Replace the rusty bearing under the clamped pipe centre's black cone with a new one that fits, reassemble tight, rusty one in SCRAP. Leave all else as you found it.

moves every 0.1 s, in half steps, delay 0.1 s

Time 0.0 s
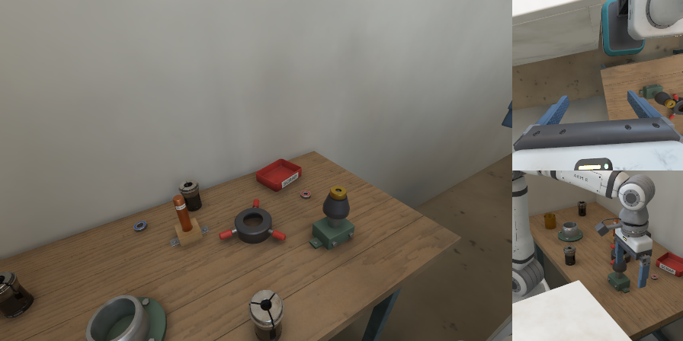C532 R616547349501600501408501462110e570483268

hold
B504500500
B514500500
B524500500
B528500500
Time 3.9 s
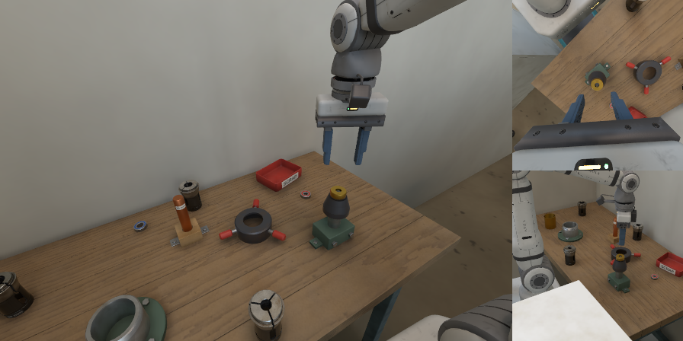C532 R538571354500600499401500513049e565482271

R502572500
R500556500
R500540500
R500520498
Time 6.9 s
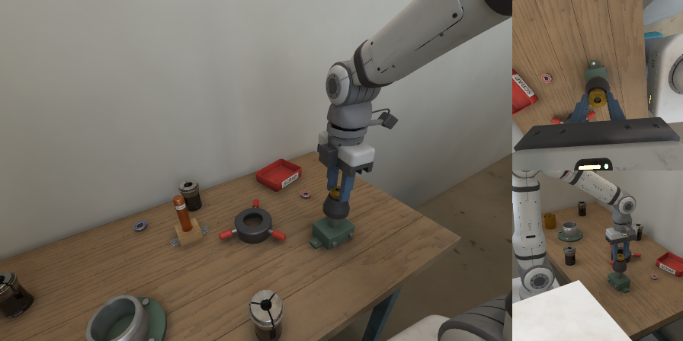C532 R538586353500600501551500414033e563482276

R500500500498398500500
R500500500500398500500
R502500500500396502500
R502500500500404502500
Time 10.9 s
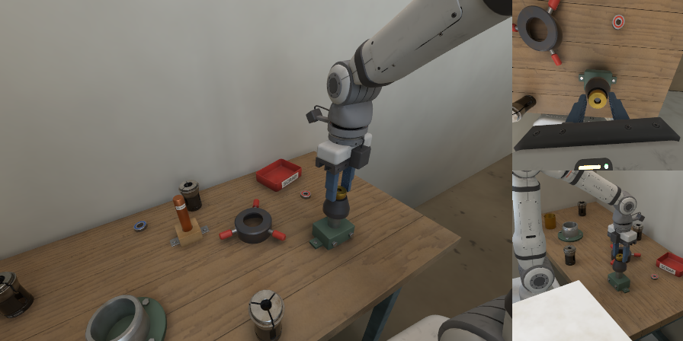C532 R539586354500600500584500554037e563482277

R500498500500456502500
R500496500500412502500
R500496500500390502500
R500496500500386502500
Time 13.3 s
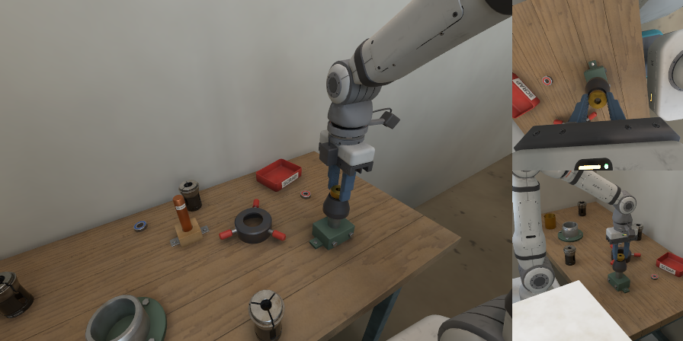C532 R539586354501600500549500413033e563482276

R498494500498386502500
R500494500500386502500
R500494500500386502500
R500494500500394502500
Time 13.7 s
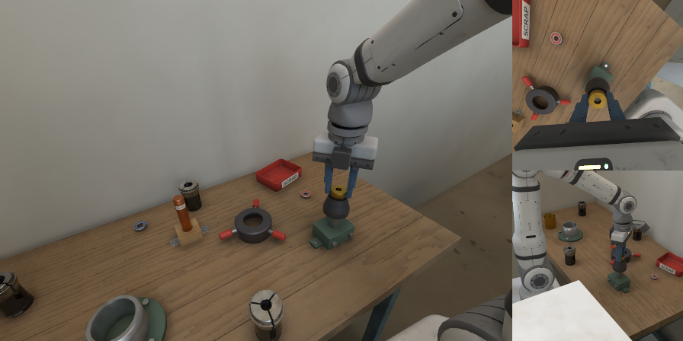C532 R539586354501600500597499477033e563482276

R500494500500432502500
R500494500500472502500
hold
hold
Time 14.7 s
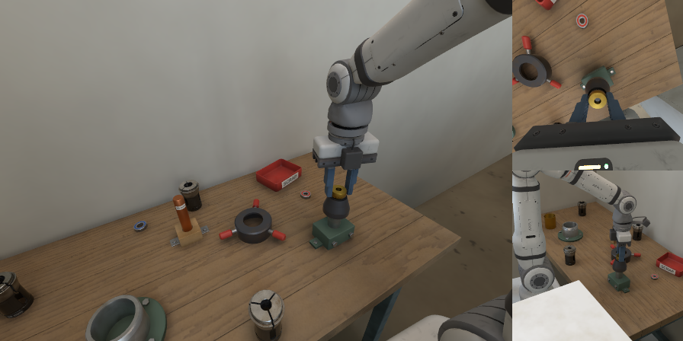C532 R539586354500600500600500508033e563482276

R500496500500550500500
R500498500500590500500
R500502500500610500500
R500502500500614500500
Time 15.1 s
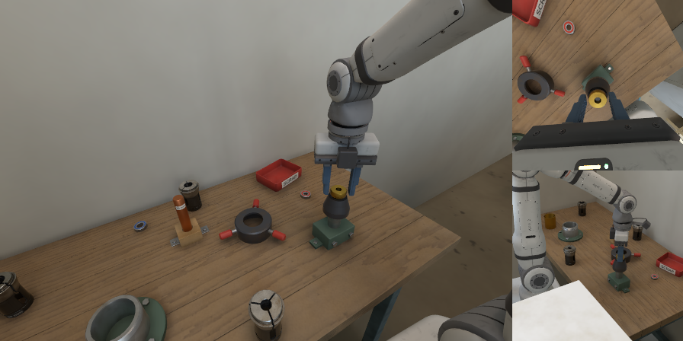C532 R539585354500600500593500464041e563482276

R500500498500614500500
R500500500500614498500
R500500500498614498500
R500502500498614500500
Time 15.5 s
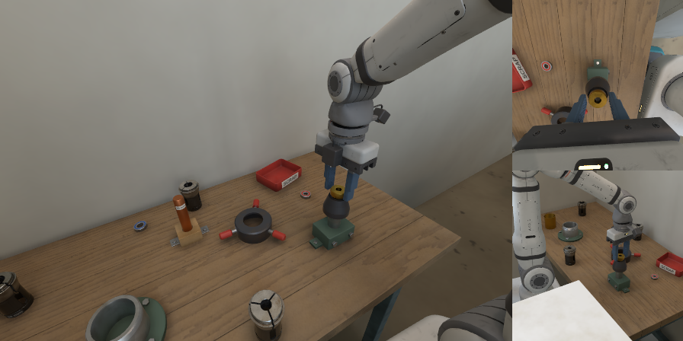C532 R539586354500600500536500407041e563482276

R500500500500614500500
R500500500500612498500
R500500500500612498500
R500500500500614498500
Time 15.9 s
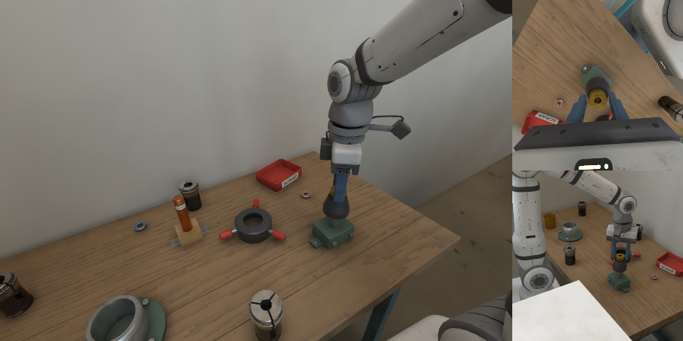C532 R539586354500600500457500410041e563482276

R500498500500614498500
R500500500500614500500
R500500500500614500500
R500500498500614498500
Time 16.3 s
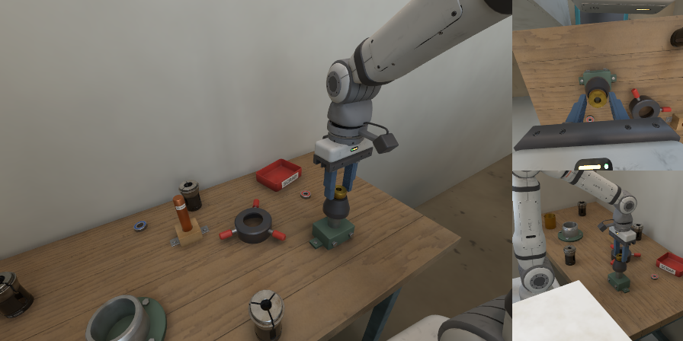C532 R539586354500600500404500471041e563482276

R500500500500614498500
R500500500500614500500
R500498500500614500500
R500498500500614498500
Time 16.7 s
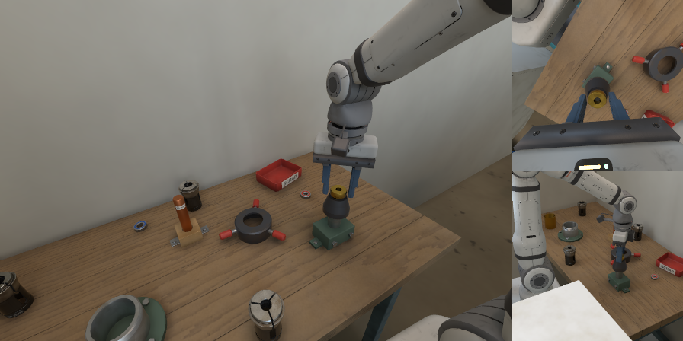C532 R539586354500600500414500551041e563482276

R500500500500614498500
R500500500500614500500
R500500500500614500500
R500500500500614498500
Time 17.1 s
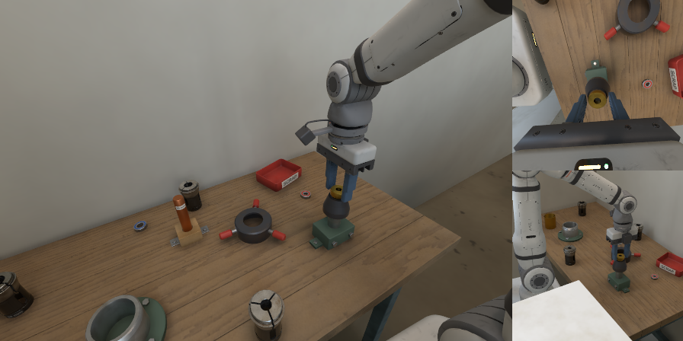C532 R539586354500600500480500598041e563482276

R500500500500614498500
R500500500500614498500
R500500500500614500500
R500500500502606500460
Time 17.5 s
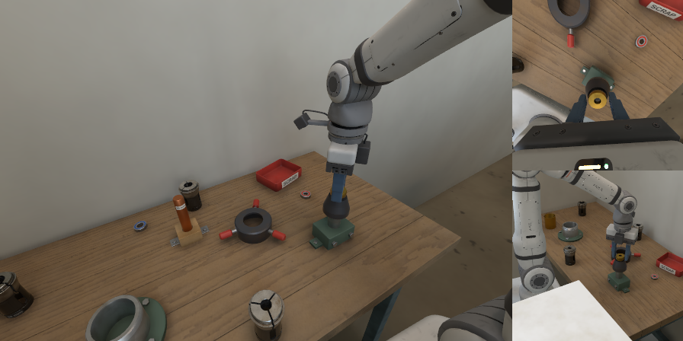C532 R539586354500600499558500581041e563482277

R500498500502566498500
R500498500500514498500
R500498500498454500500
R500498500500410502500
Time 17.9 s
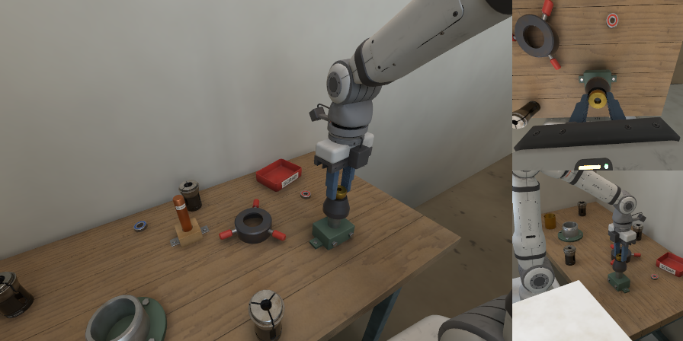C532 R539586354500600500582500557033e563482276

R500496500500390502500
R500496500500386502500
R500496500500386502500
R500496500498386502500
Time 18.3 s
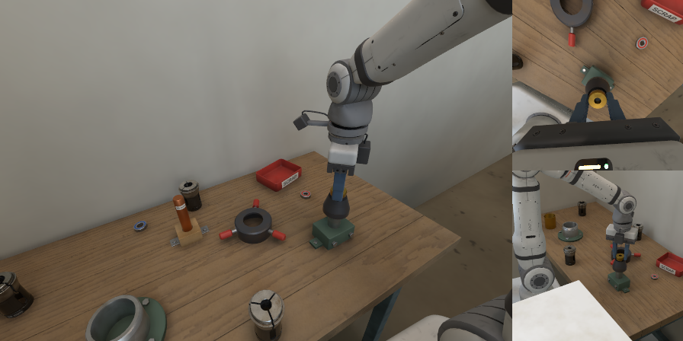C532 R539586354500600500517500599033e563482276

R500494500498386502500
R500494500498386502500
R500494500500386502500
R500494500500386500500
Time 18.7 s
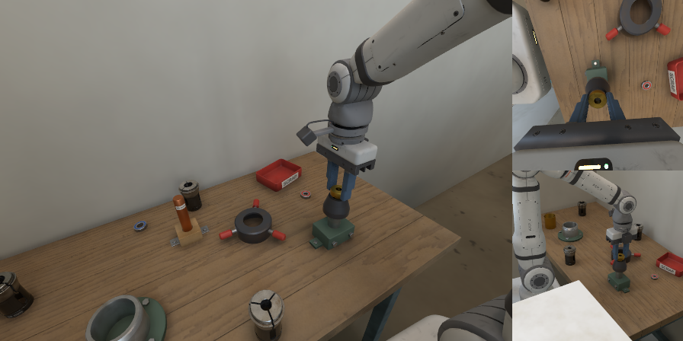C532 R539586353500600500439500579033e563482276

R500494502500386500500
R500494502500386502500
R500494502500386502500
R500494502500386502500
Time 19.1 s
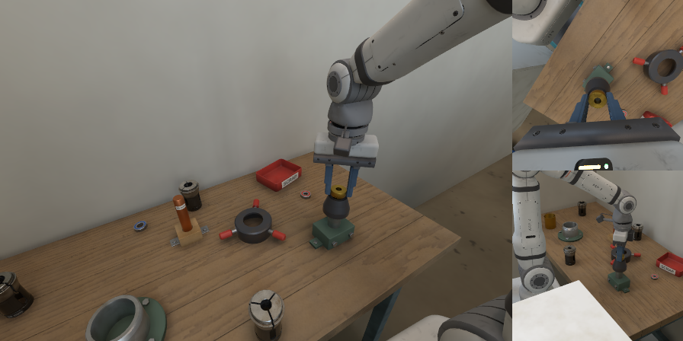C532 R539586353500600500400500509033e563482276

R500494502500386502500
R500494502500386502500
R500494502500386502500
R500494502500386502500
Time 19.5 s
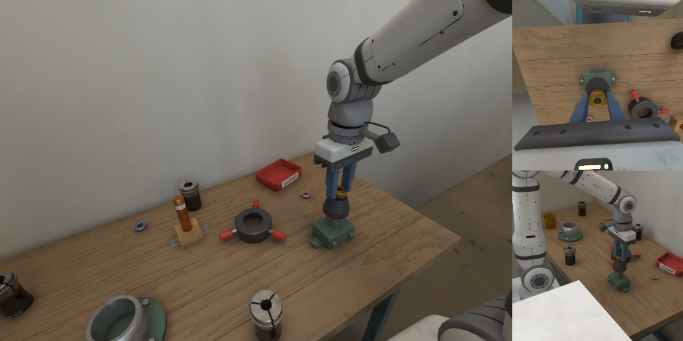C532 R539585353501600500426500433033e563482276

R500494502500386502500
R500494500500386502500
R500494500500386502500
R500494500498386502500
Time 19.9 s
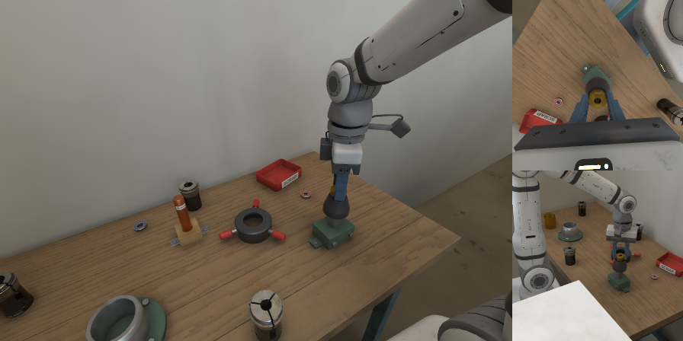C532 R539585354501600500499500400033e563482276

R500494500498386502500
R500494500498386502500
R500494500500386502500
R500494500500386502500
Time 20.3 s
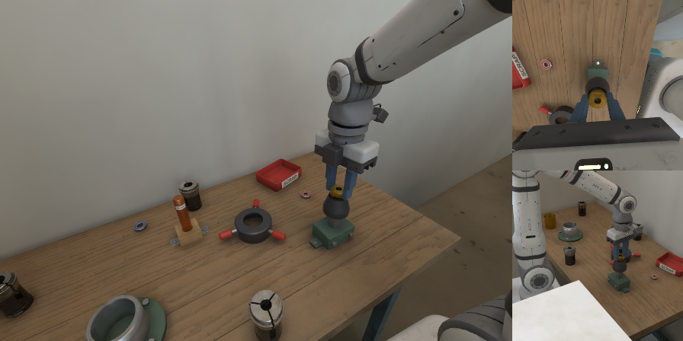C532 R539585354500600500573500432033e563482276

R500494500500386502500
R500494500500394502500
R500494500500432502500
R500494500500474502500
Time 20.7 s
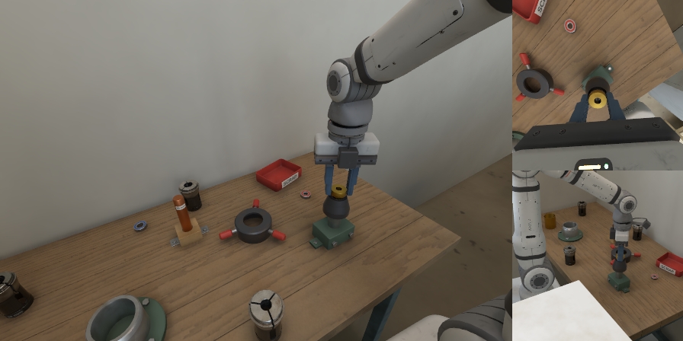C532 R539585354500600500600500502033e563482276

hold
R500494500500500500500
hold
hold
R500500500
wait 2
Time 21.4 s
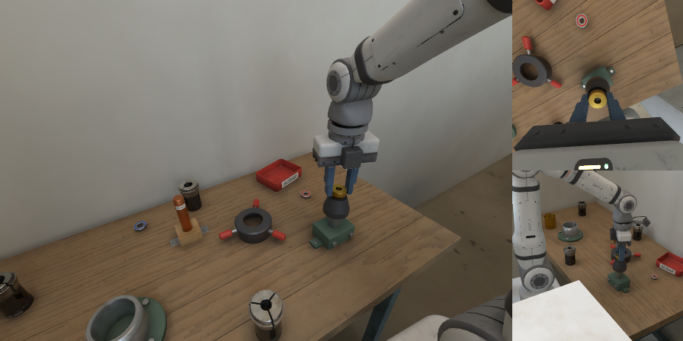C532 R539585354500600500600500507033e563482276

hold
R500498500500502500510
R500496500500510500508
R500496500500548500500
R500496500500590500500
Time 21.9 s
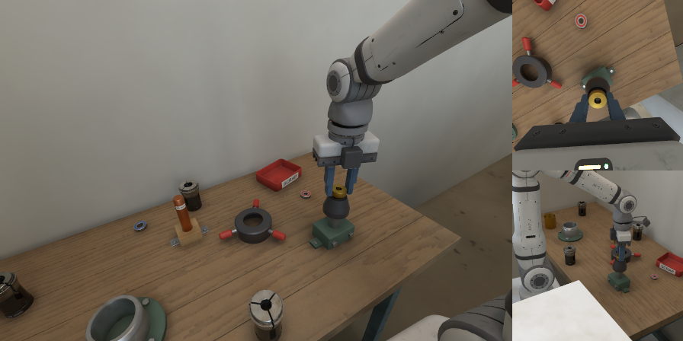C532 R539585354500600500600500500038e563482276

R500500500500612500500
R500502500500614498500
R500502500500614498500
R500502500500614498500
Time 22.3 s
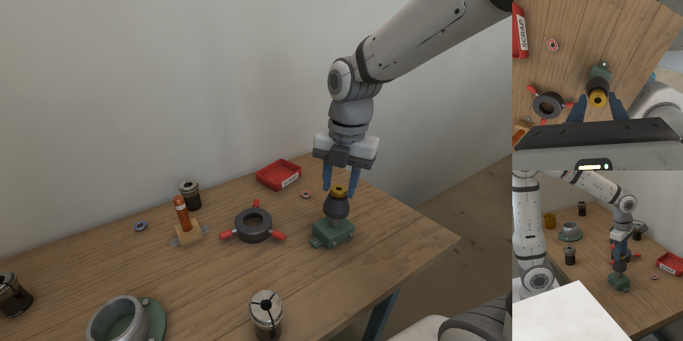C532 R539585354500600500571500429041e563482276

R500500500500616500500
R500500500500616500500
R500500500500614498500
R500500500500614498500
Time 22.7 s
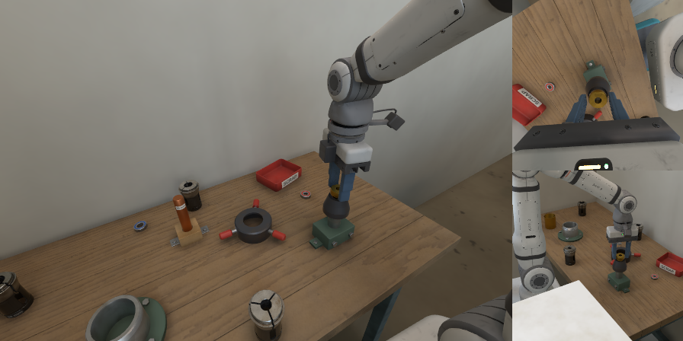C532 R539585354500600500495500400041e563482276

R500500500500614500500
R500500500500616500500
R500500500500616498500
R500500500500614498500
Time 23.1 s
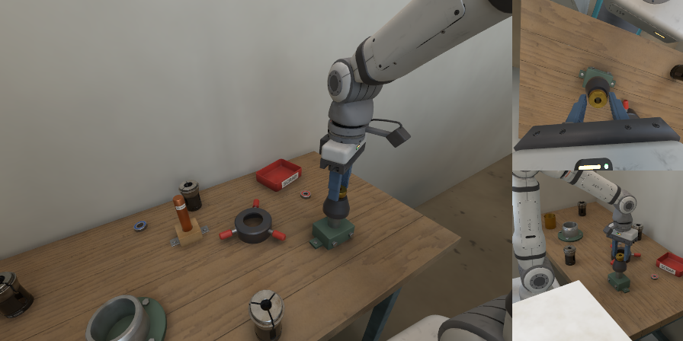C532 R539585354500600500422500437041e563482276

R500500498500614500500
R500498500500614500500
R500498500500614500500
R500500500500616500500
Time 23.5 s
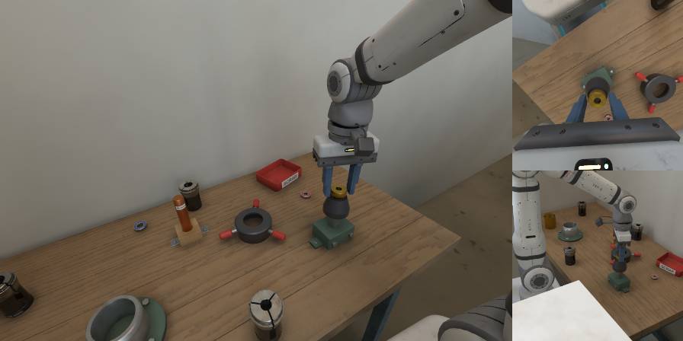C532 R539585354500600500401500514041e563482276

R500500500500616500500
R500500500500614498500
R500500500500614498500
R500500500500614500500
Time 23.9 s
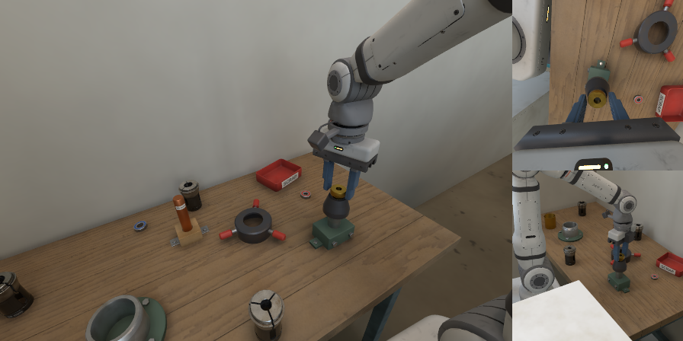C532 R539585354500600500444500583041e563482276

R500500500500616500500
R500500500500608500460
R500498500500566500500
R500498500500514500500
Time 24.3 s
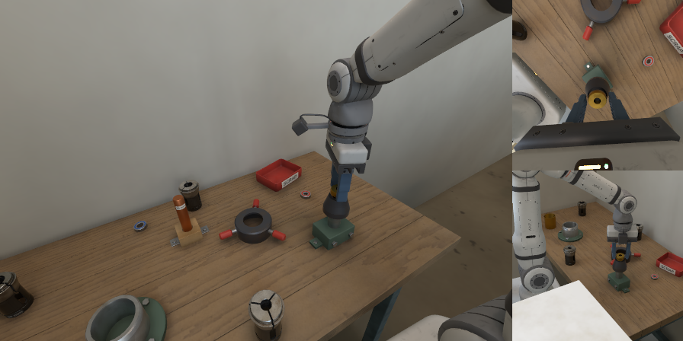C532 R539585354500600500519500598041e563482276

R500498500500456500500
R500498500500410500500
R500498500500390500500
R500498500500386502500
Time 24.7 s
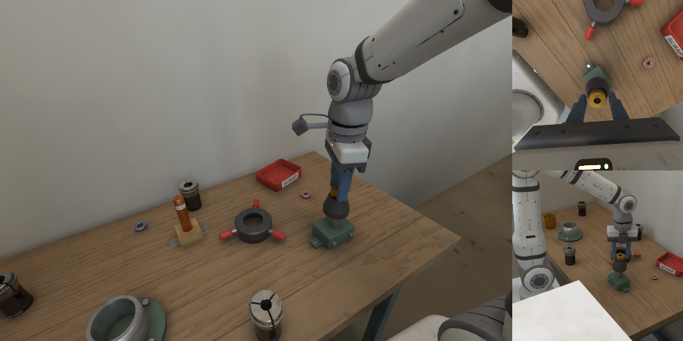C532 R539585354500600500480500598034e563482276

R500498502500386502500
R500498502500384502500
R500498502500384502500
R500496502500386502500
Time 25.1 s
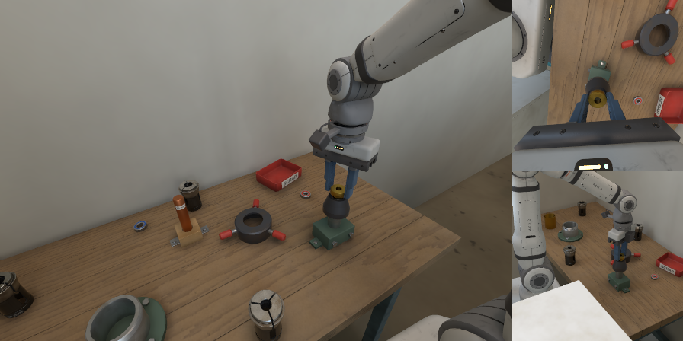C532 R539585353500600500414500551033e563482276

R500496502500386502500
R500496502502384502500
R500496502502384502500
R500496502500386502500
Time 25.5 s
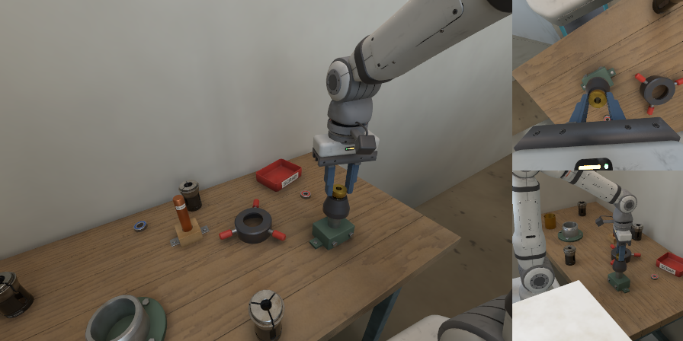C532 R539585353501600500405501470033e563482276

R500496502500386502500
R500496502500384502500
R500496502498384502500
R500496500498386502500
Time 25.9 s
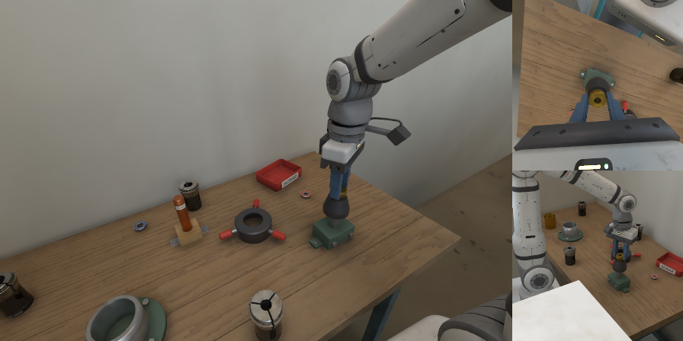C532 R539585353501600500458501409033e563482276

R500496500498386502500
R500496500498386502500
R500496500498384502500
R500496500498384502500
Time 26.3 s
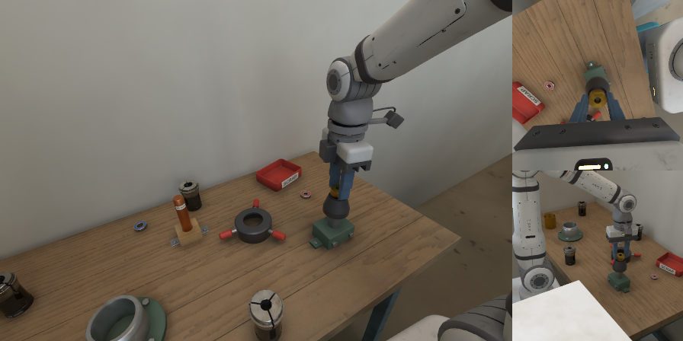C532 R539585354501600500538500408033e563482275

R500496500500386502500
R500496500500386502500
R500496500500384502500
R500498500500392502500
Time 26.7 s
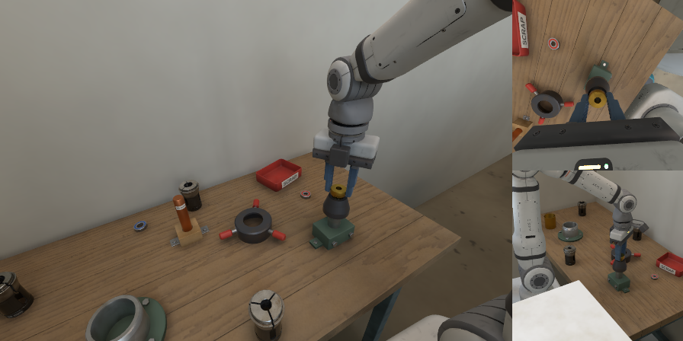C532 R539584354500600500594500467033e564482275

R500500500500432500500
R500500500500474500500
hold
hold
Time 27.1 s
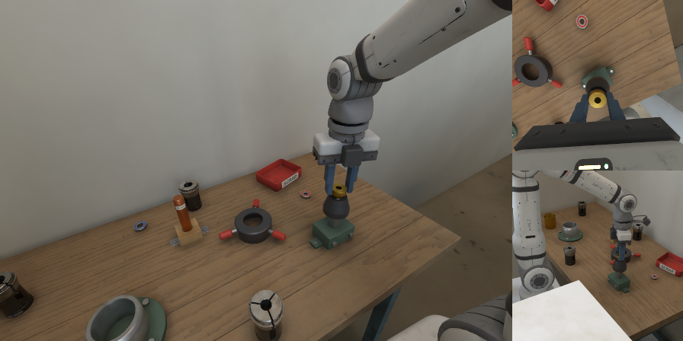C532 R539584354500600500600500507033e564482275

R500476500500502500500
R500458504500504500500
R505458520500508500500
R512478541500512500500
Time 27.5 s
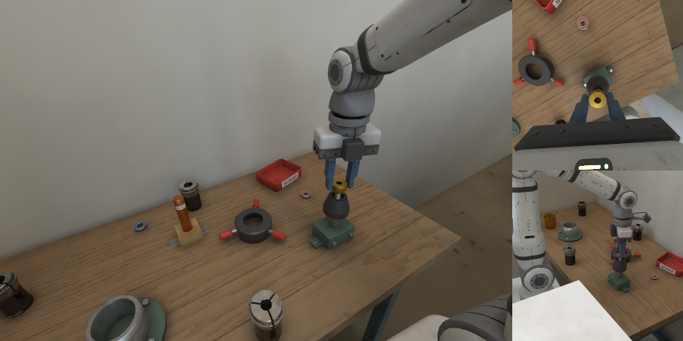C532 R539579354500600500600500505033e564482274

R517510563498518500500
R522536575500522498500
R522558577500524498500
R521572571502524500500
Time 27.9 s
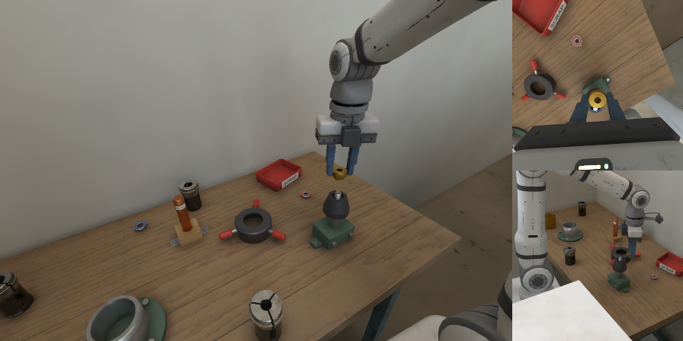C532 R543582368500600500600500492033e561484289

R519582563502526500500
R515588553502526500500
R512592539500524500500
R507590526502522500500
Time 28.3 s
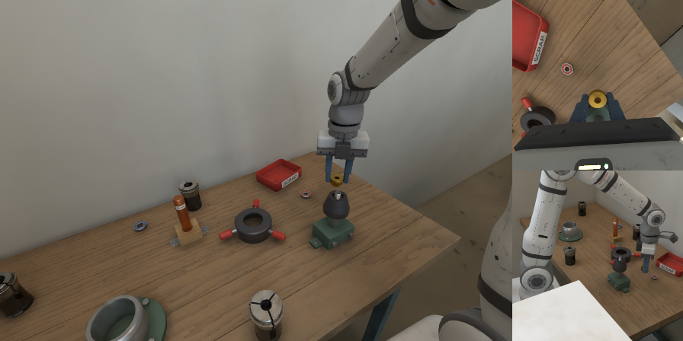C532 R546600380500600500596500473033e558488308

R505574514502518500500
R502554506502512500500
R502536500500506500500
R500524498
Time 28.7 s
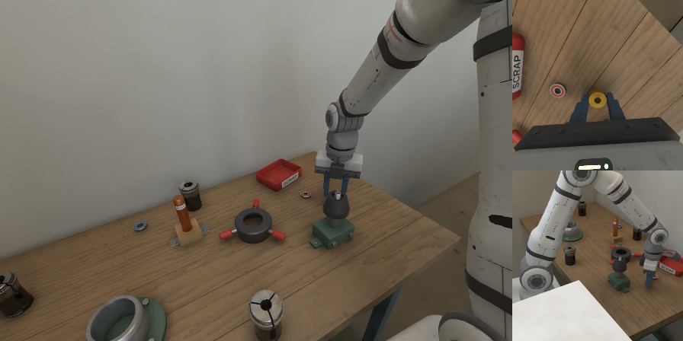C532 R547615383500600500593500463033e557492317

R500510500
hold
hold
R500502500500500500515
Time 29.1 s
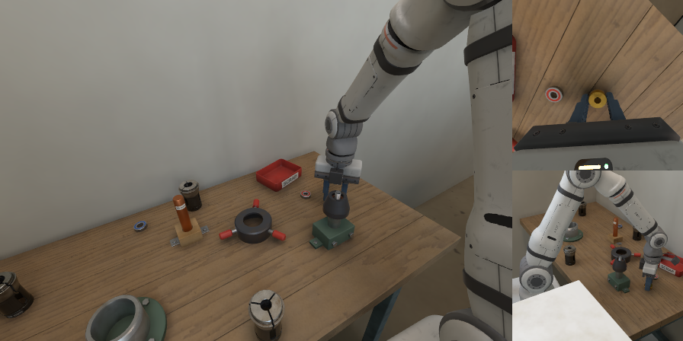C532 R547616383500600500593500462033e557493318

R500500500
R500498500
R500492500500500500531
R500472498500504500500
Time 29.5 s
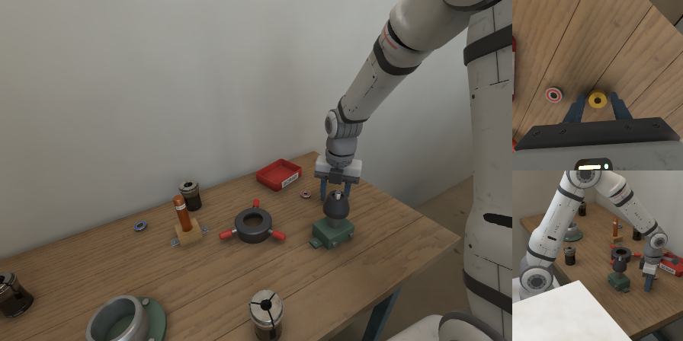C532 R547616383500600500593500462056e557492318

R498446496500508500500
R493420482500516500500
R490408466500526500500
R486406449500530500500
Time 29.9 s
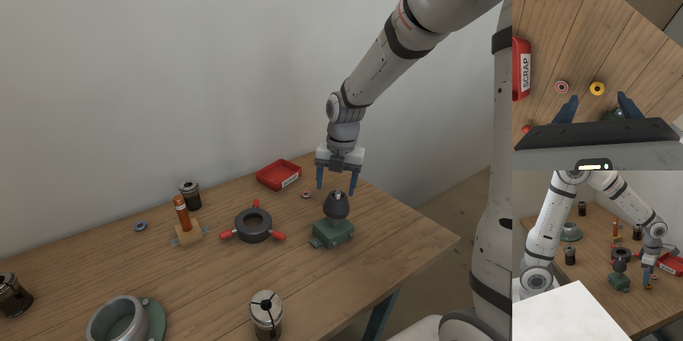C532 R546601380500600500588500452073e559488306

R483410439500530500500
R479418429498528500500
R478430421498528500500
R478450421498526498500
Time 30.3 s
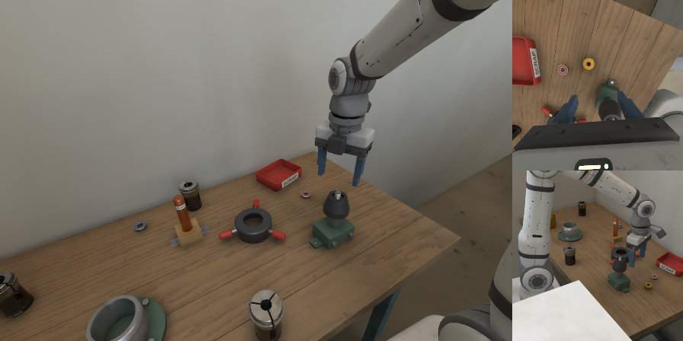C532 R542584365500600500575500434073e561483285

R480472427500524498500
R486508451500518500500
R493538472498512500500
R496558490
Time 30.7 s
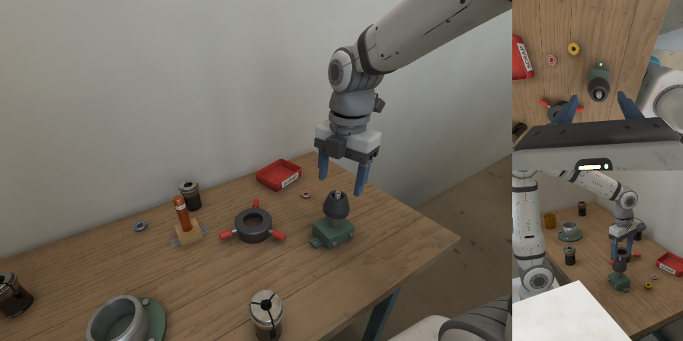C532 R539584354500600500566500424073e563482276

R498564496
R500558498
R502546500
R502526500
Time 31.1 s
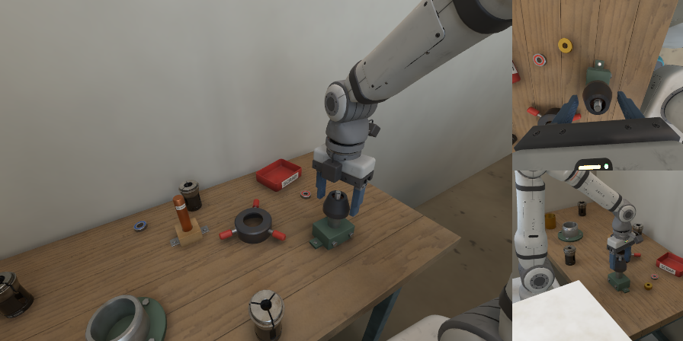C532 R539596353501600499565499424073e561483282

R500508500
hold
R500498500500500500460
R500500502500500500460
R500500500500500500460
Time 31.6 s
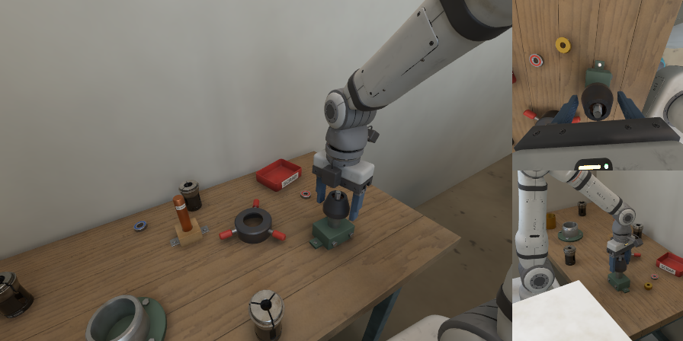C532 R539597354500600500565499424073e561483283

R500500500
R500500500500500500460
R500500500500500500460
R500500500500500500490
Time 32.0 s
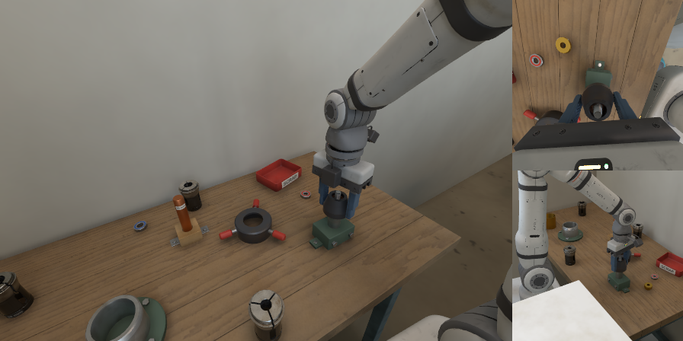C532 R539597354500600500565499424057e561483283

R500500500500500500490
R500500500500500500490
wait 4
R500478500
R500456500
R500440500
R500434502
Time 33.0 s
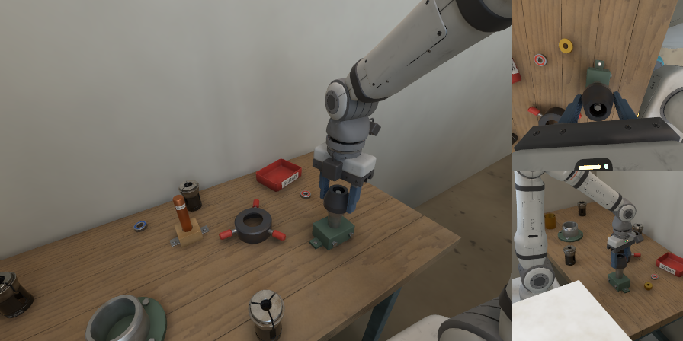C532 R539590353500600500565500424057e563483278

R504434504500504500500
R512440505500508500500
R533460516500512500500
R553484527500516500500
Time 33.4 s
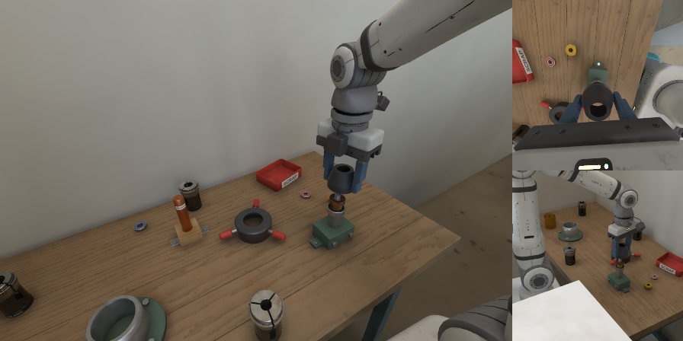C532 R542578355500600500561500421057e564482273

R570516535500520500500
R574540536500522500500
R570562535500524500500
R562576531500524498500
